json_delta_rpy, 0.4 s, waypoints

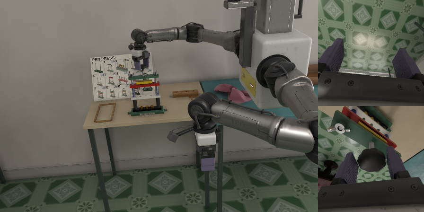R 559 -467 1058, 0 0 -100, -69 -72 0, 56. L 340 420 1049, 0 0 -100, 0 -100 0, 94. Base. Camera 457 1200 1628, 1 -89 -45, -100 2 -8

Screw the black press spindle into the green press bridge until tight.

{"right": {"position": {"x": -0.1, "y": 0.0, "z": 0.2}, "rotation": {"roll": 0.0, "pitch": 0.0, "yaw": 35.3}, "grip": 0.17}, "base": {"forward": -0.1, "left": 0.0, "turn_left": 0.0}}
